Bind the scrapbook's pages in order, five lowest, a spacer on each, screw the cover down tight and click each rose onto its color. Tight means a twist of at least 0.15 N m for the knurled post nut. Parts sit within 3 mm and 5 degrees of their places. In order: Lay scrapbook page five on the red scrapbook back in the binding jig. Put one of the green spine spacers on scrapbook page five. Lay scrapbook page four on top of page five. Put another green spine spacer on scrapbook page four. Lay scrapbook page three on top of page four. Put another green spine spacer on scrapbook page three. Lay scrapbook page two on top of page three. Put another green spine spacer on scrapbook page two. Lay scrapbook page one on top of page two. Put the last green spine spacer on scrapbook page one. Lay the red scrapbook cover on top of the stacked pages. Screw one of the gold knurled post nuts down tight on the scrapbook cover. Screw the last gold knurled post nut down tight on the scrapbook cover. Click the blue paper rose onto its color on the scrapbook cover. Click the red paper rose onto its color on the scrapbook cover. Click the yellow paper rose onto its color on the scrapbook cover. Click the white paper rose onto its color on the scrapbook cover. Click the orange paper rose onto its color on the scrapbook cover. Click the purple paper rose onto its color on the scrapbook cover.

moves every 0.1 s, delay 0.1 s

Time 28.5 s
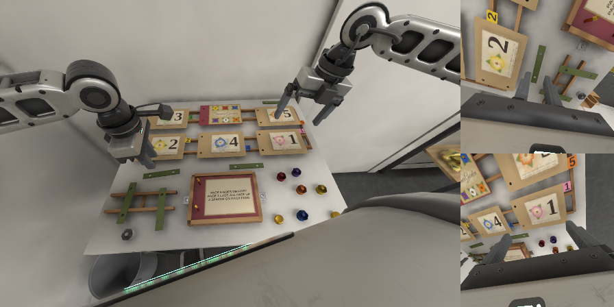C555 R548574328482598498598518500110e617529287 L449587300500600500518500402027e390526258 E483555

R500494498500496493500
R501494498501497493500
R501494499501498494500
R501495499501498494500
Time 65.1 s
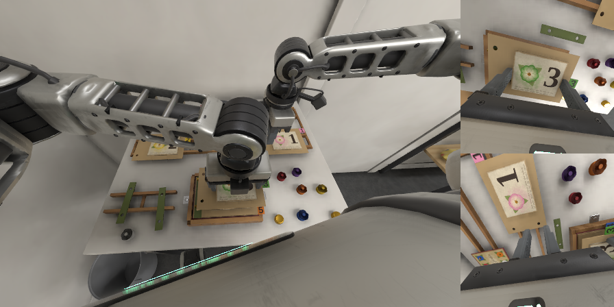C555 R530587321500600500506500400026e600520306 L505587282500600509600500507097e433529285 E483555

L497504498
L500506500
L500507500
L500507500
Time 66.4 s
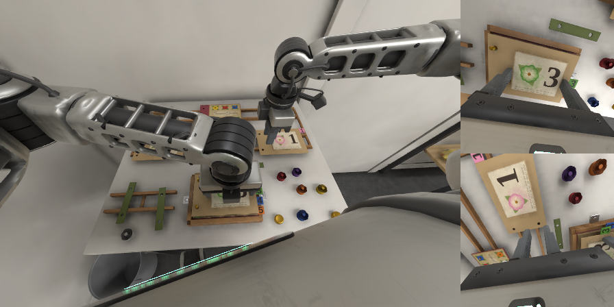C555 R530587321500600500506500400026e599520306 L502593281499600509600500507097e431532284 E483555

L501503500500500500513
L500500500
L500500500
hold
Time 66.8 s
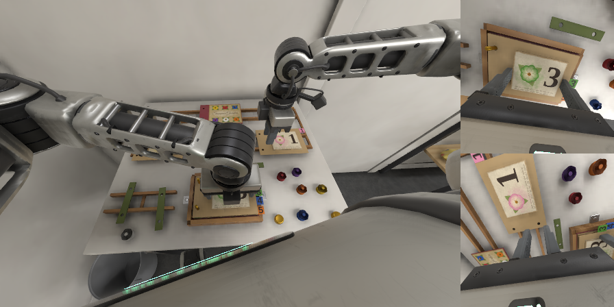C555 R530587321500600500506500400026e599520306 L502595281499600509600500507097e431533284 E483555

hold
hold
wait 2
L500498500
L500489500
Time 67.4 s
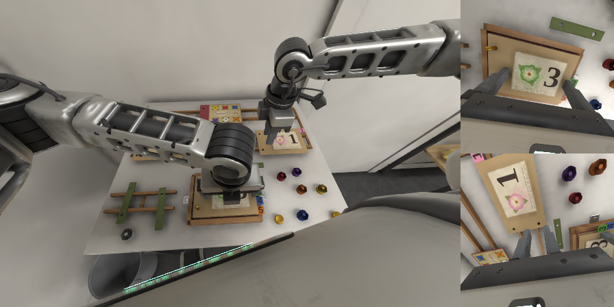C555 R530587321500600500506500400026e600520306 L502595281499600509600500507110e431533284 E483555

L498480502
L488480510
L475485520499500500500
L466492527498499500500
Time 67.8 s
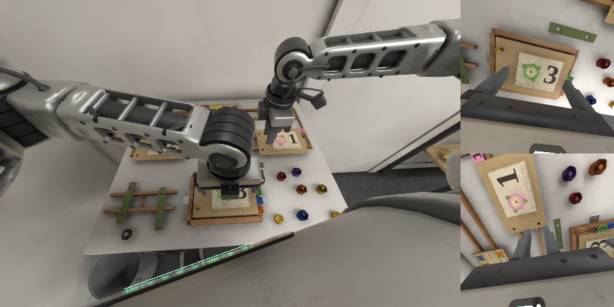C555 R530587321500600500506500400026e599520306 L500589282499600509600500507110e429529284 E483555

L462497531498500500500e464494486
L460500532498500500500e465496484
R499500499 L459500532498500500500e470498484
R494500494 L460500531e475499485
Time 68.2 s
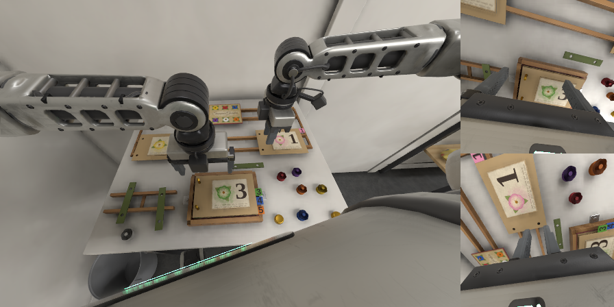C555 R530587321500600500506500400026e599520306 L484587295500600506600500507110e414527278 E483555

R488500488 L461500532499500500500e478497486
R480500483 L460500532498500500500
R476500479 L460500532
R475500478500499500500 L461500531499500500500
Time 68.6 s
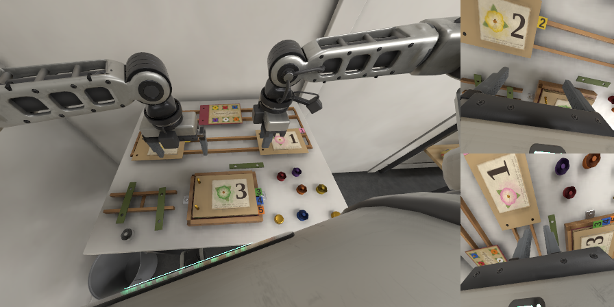C555 R525586317500600500506500400026e596520309 L467586308500600503600500507110e404526271 E483555

R478500480 L463501529498500500500
R483500485 L469501525
R489500490 L476500520
R495500494 L485499513500500501500
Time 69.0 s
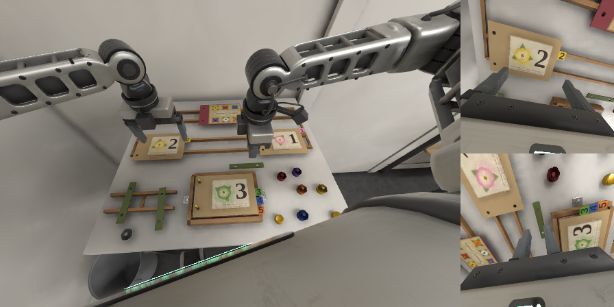C555 R516586309501600500507500400026e587519314 L451587320501600500600499507110e400527268 E483555

L491500507
L496500503
L498500501500500500500
hold
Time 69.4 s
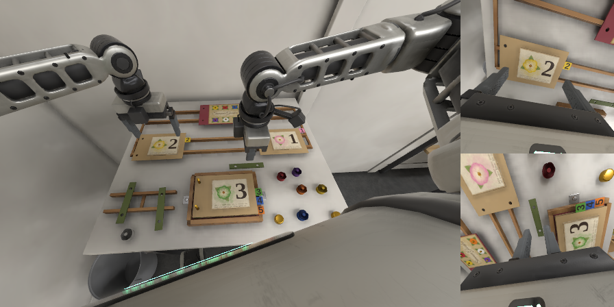C555 R515586307500600500507500400026e585519314 L446587324500600500600500507110e400527268 E483555

hold
R500511500e499502501 L501500500
R500522501e497507502
R499531501
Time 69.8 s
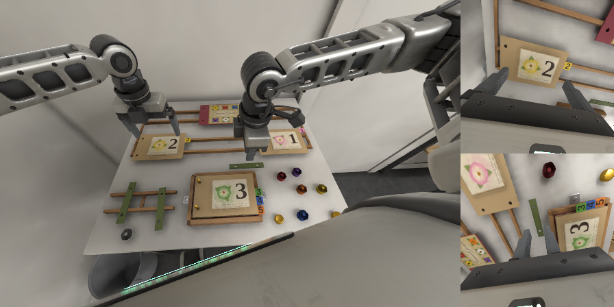C555 R515588307500600500507500400026e585520314 L446587324500600500600500507110e400527268 E483555

R499534500
R500530500500499500500
R500522500
R500511500
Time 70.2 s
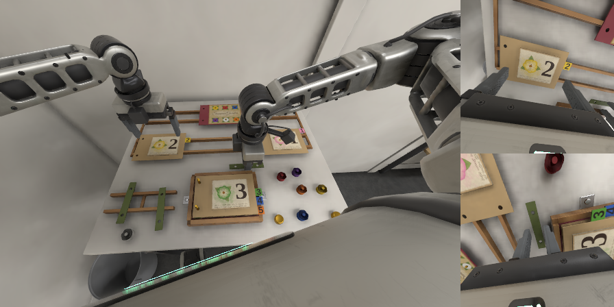C555 R515602307501600500508500400026e583526315 L446587324500600500600500507110e400527268 E483555

R500503500500500501483
hold
hold
hold
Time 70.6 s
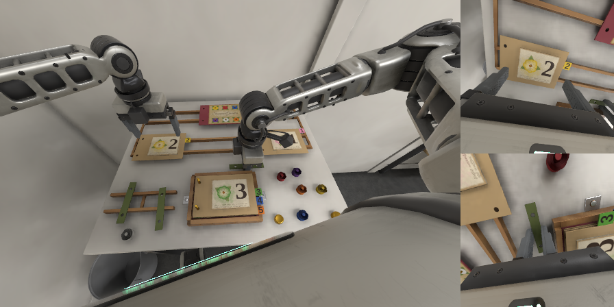C555 R515604307500600500508500400017e583528315 L446587324500600500600500507110e400527269 E483555

R500500500
R500490500
R500478500
R498467499
R497464496500499499500
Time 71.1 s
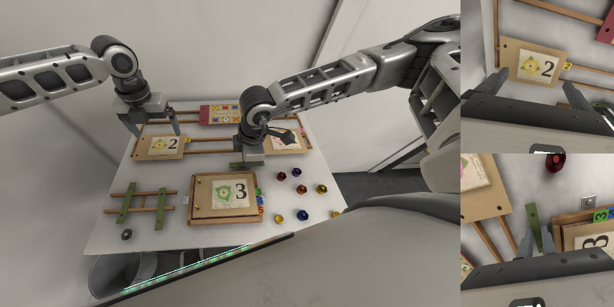C555 R515600307500600500508500400017e584526315 L446587324500600500600500507110e400527268 E483555

R493472493500493499500e493483502
R490484490500486500500e489488504 Le499499500
R488492489500477500500
R488496488500470500500
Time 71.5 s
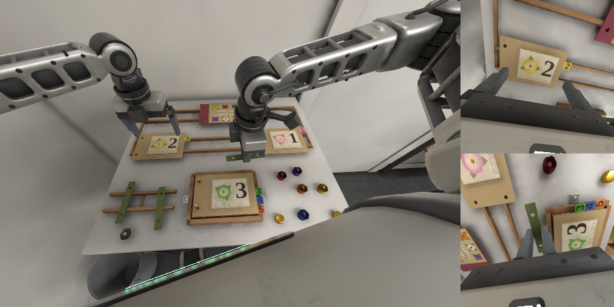C555 R512587304500600500518500402017e582519316 L446586324500600500600500507110e400527268 E483555

R486500486499466500500
R483501483499466500500
R481501482500466500500
R481500482500466500500e473497506
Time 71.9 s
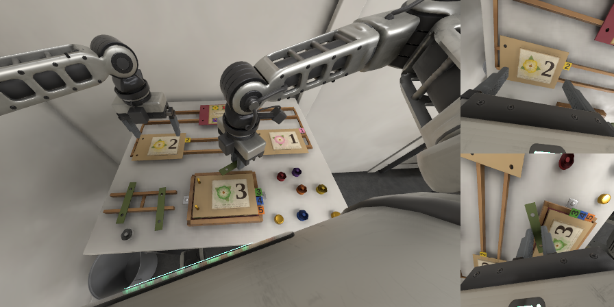C555 R506587298500600500561500421017e574519318 L446587324500600500600500507110e400527268 E483555

R481500482500466500500e472497505
R482500482500466501500e473498503
R482500482500466501500
R482500483500466500500
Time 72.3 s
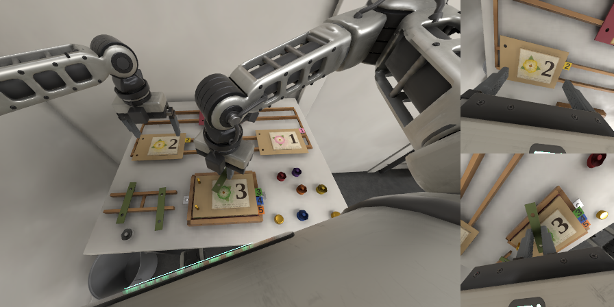C555 R498587290500600500592500461017e562518320 L446587324500600500600500507110e400527269 E483555

R484500485500471500500
R488500488499477500500
R493500493499487500500
R498500498500495500500
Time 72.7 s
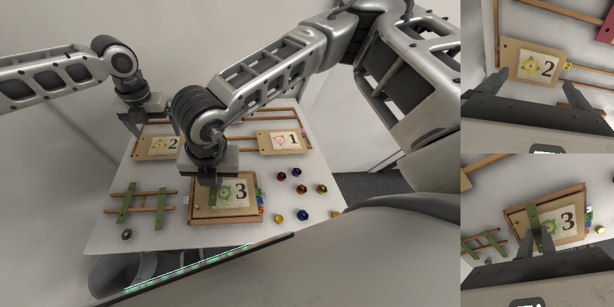C555 R491587284500600500600500503017e552519321 L446587324500600500600500507110e400527269 E483555

R500500500
hold
hold
R490501496
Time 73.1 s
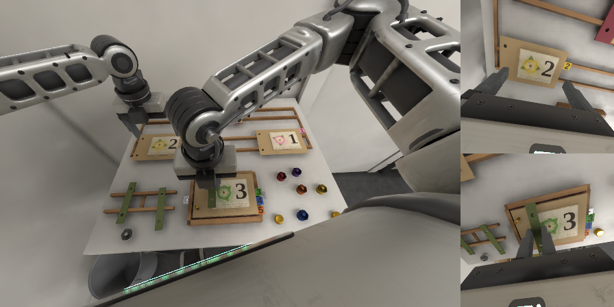C555 R491587283500600500600500507017e551519321 L446587324500600500600500507110e400527269 E483555

R480502493
R477503492
R481502494
R489502496
